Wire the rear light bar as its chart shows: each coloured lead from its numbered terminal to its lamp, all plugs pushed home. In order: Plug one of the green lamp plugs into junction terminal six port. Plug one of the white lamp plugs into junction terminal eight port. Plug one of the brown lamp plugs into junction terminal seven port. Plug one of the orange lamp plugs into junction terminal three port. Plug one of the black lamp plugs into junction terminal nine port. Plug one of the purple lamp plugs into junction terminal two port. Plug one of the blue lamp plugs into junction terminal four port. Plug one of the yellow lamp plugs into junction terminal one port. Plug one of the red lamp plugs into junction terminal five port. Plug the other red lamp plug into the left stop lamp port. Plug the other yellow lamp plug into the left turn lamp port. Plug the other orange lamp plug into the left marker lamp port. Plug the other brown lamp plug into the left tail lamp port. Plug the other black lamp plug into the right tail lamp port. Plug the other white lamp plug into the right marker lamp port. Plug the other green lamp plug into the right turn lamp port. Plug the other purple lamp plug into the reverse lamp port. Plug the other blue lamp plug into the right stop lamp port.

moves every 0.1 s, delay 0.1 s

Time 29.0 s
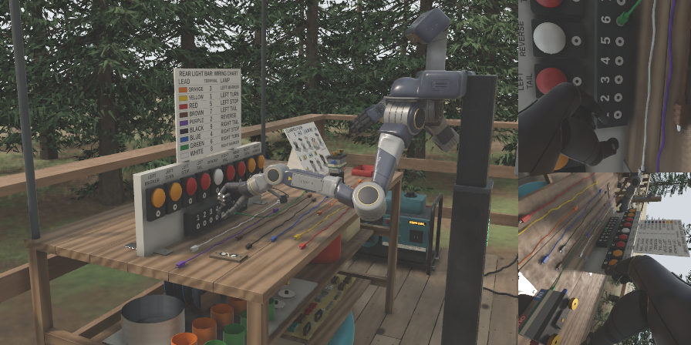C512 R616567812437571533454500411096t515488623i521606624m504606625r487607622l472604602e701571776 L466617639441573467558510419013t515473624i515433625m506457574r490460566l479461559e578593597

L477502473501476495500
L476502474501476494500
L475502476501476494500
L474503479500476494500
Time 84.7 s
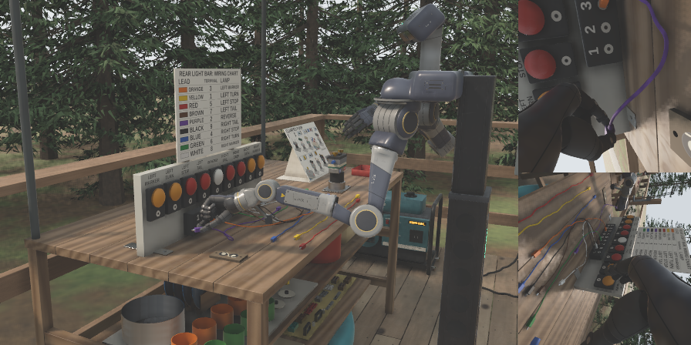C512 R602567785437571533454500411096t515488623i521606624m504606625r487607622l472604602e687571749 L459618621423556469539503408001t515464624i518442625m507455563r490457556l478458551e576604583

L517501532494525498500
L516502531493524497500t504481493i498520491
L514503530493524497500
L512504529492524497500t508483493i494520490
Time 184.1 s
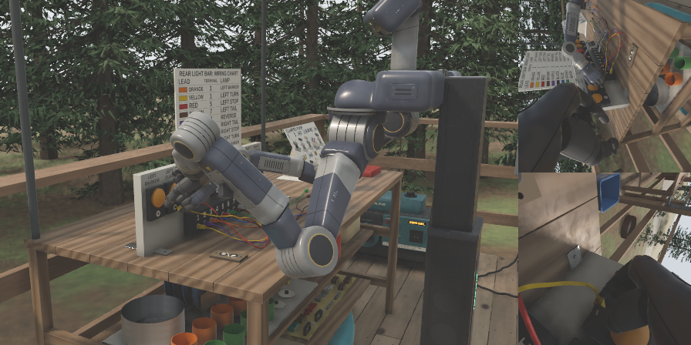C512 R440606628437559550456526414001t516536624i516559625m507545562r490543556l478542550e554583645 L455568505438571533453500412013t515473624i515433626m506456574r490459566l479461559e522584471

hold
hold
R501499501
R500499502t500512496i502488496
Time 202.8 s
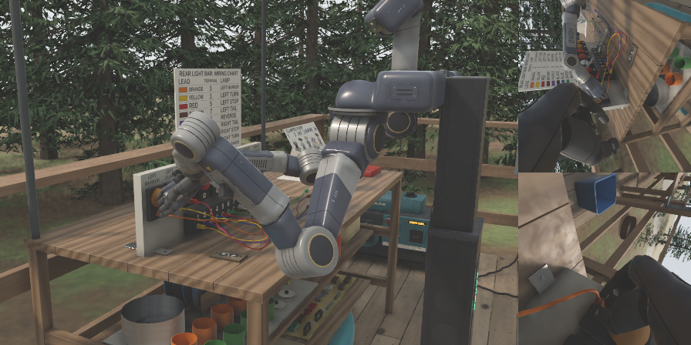C512 R428606611438560550456525414003t517533624i516558625m506546563r490544556l478542551e542575633 L455568505438571533453500412013t515473624i515433626m506456574r490459566l479461559e522584471

Rt501497500i500504500
Rt500495500i500505500m500500502r500499502l500499501
R502499500t498495500i499505500m500498506r500498505l500500503
Rm500499504r500499503l500499503
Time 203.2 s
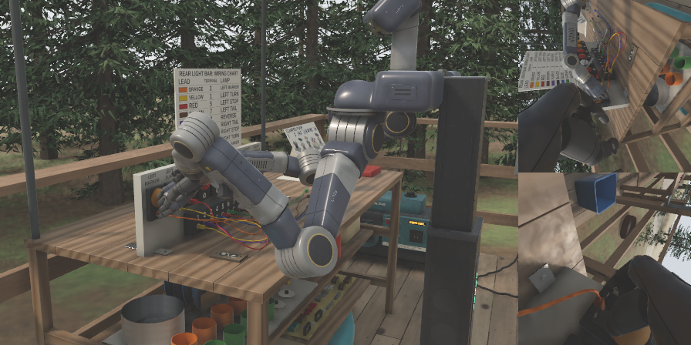C512 R428606611438560550455526414010t517529624i516564625m506545565r490543558l478541552e542575634 L455568505438571533453500412013t515473624i515433626m506456574r490459566l479461559e522584471

Ri499502500m500499507r500498506l501498506
Rm500501504r500500504
R502499500l500500503
Rt499500501m500500502r500500502l500500502
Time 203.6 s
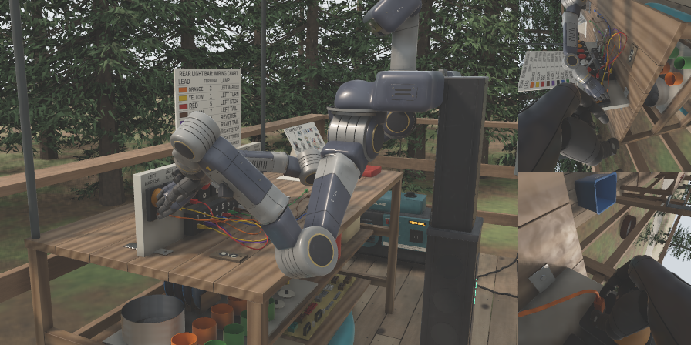C512 R428606611438560550455526414012t516528624i515566625m506544571r490541563l479539557e542575634 L455568505438571533453500412013t515473624i515433626m506456574r490459566l479461559e522584471

Ri500500501m500500502
hold
Rm500500502r500499501
Rl501500501
R503498499r500499501
R505496498501500501500m500499501
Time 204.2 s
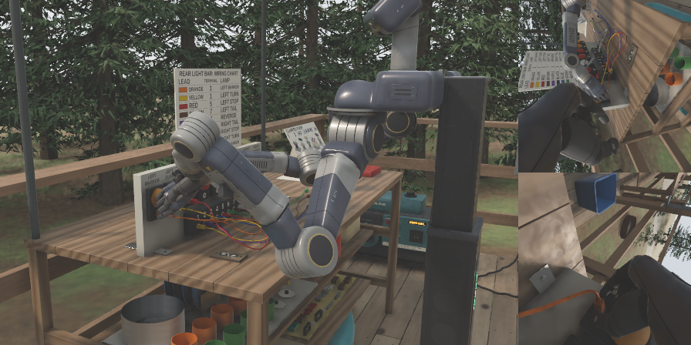C512 R428606610438560550455526414012t515528625i515566626m507544574r490540565l479539559e542575634 L455568505438571533453500412013t515473624i515433626m506456574r490459566l479461559e522584471

R508493497e502500505
R512488495
R518485492499501500500
R525486489498505500500
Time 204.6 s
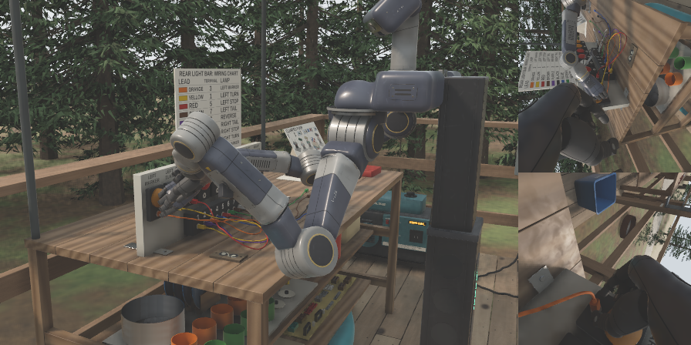C512 R432602608437559551455526414012t515528625i515566626m507543575r490540566l479539560e544577636 L455568505438571533453500412013t515473624i515433626m506456574r490459566l479461559e522584471

R533489496498509501500
R542491512497512501500
R546495528496514501500
R544498539496514501500
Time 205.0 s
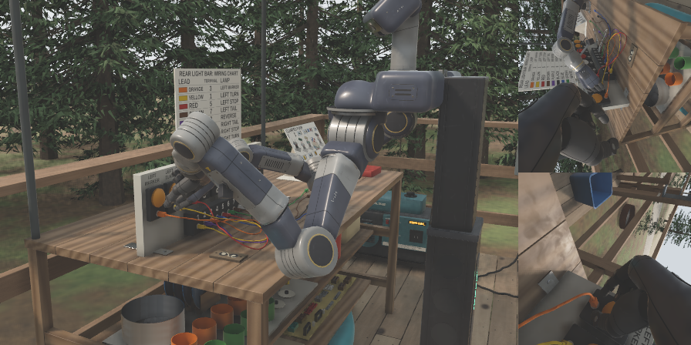C512 R447597610444561556443521420012t515528625i515566626m507543575r490540566l479539560e554586640 L455568505438571533453500412013t515473624i515433626m506456574r490459566l479461559e522584471

R541500544496514501500
R540501546496515501500
R539502545497515501500
R539502545497515501500
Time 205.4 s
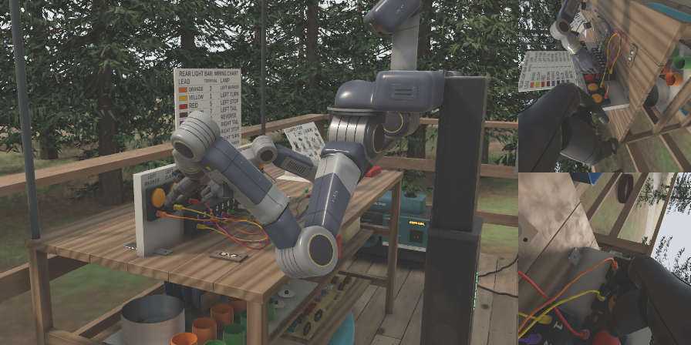C512 R466598629455563563427515433012t515528625i515566626m507543575r490540566l479539560e570596643 L455568505438571533453500412013t515473624i515433626m506456574r490459566l479461559e522584471

R540502546496515501500
R540502546496515501500
R539501546496514501500
R539501546497514501500
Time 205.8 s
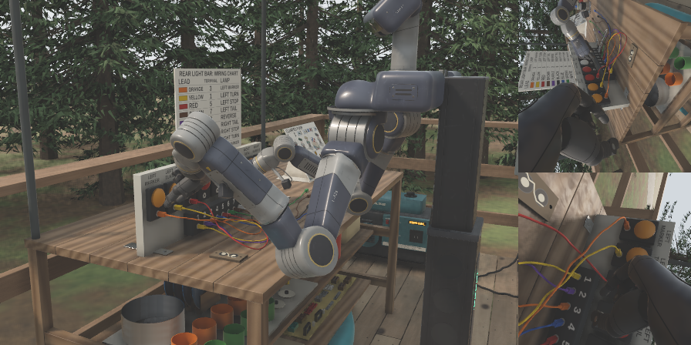C512 R483599648468566567414510449012t515528625i515566626m507543575r490540566l479539560e585603639 L455567505438571533453500412013t515473624i515433626m506456574r490459566l479461559e522584471

R540502546497514501500
R540502546496515501500e522506491
R539501545496515501500
R539501545496514501500
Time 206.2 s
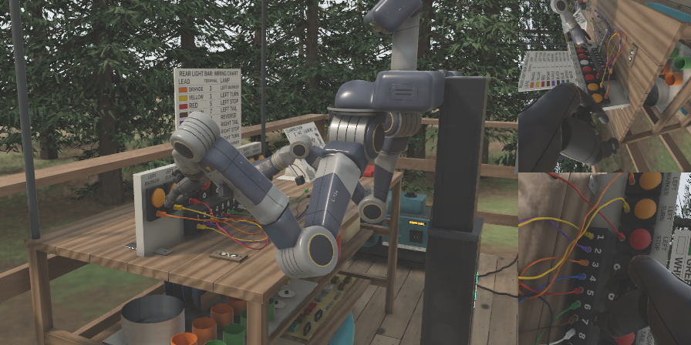C512 R503599671483570569404505471012t515528625i515566626m507543575r490540566l479539560e595607634 L455567505438571533453500412013t515473624i515433626m506456574r490459566l479461559e522584471

R539501545496514501500
R539501546496514501500
R539502546496514501500
R539503546496514501500
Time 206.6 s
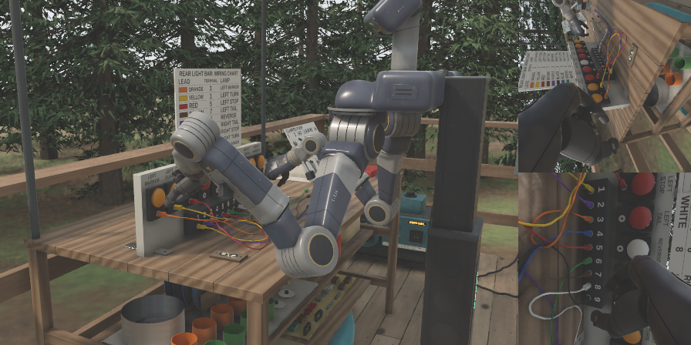C512 R520600690495575567400502491012t515528625i515566626m507543575r490540566l479539560e599608631 L455568505438571533453500412013t515473624i515433626m506456574r490459566l479461559e522584471

R538504546496514501500
R536506547497514501500
R532510548497514501500
R528514548496514501500
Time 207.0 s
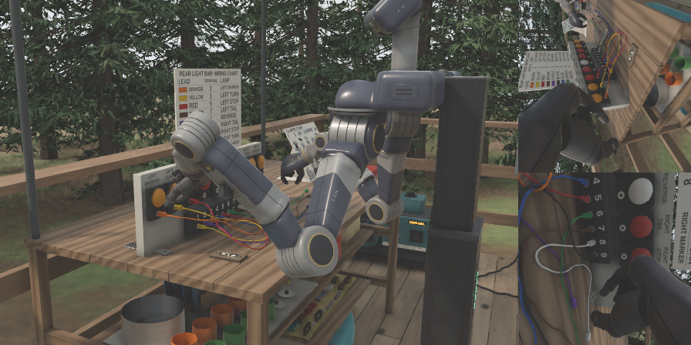C512 R536604711508578562401500512012t515528625i515566626m507543575r490540566l479539560e601607634 L455567505438571533453500412013t515473624i515433626m506456574r490459566l479461559e522584471

R524515542497512501500
R518513533498510501500e503496512
R511508522499506501500
R505503509
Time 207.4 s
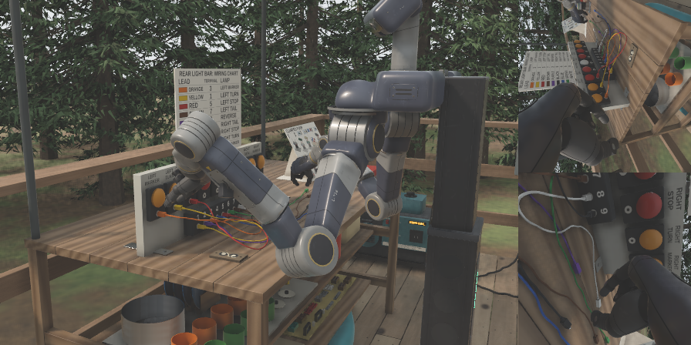C512 R543609725515581557404500526012t515528625i515566626m507543575r490540566l479539560e602605640 L455568505438571533453500412013t515473624i515433626m506456574r490459566l479461559e522584471

R502500501500501500500
hold
hold
B500497500
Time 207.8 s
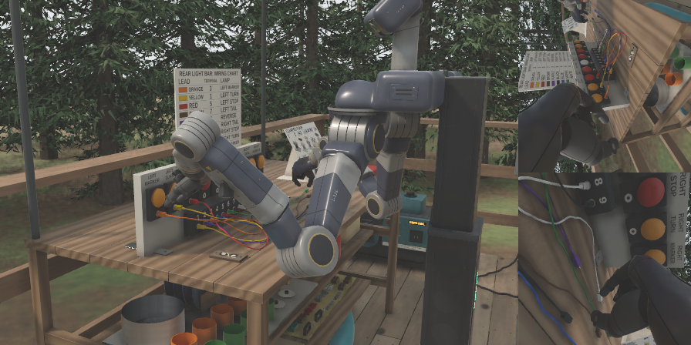C512 R544609726516581556404500528012t515528625i515566626m507543575r490540566l479539560e602605640 L455567505438571533453500412013t515473624i515433626m506456574r490459566l479461559e522584471

B500488500
B500476500
B500464500
B500453500
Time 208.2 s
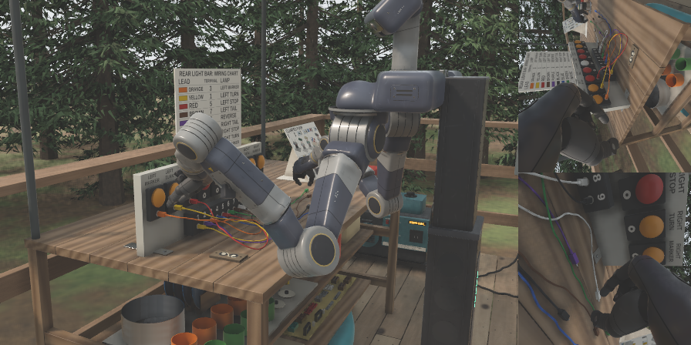C512 R547609731516581557404500528012t515528625i515566626m507543575r490540566l479539560e606605648 L458568510438571533453501412013t515473624i515433626m506456574r490459566l479461559e526584479

B500445501
B500440501
B500437500
B500437500
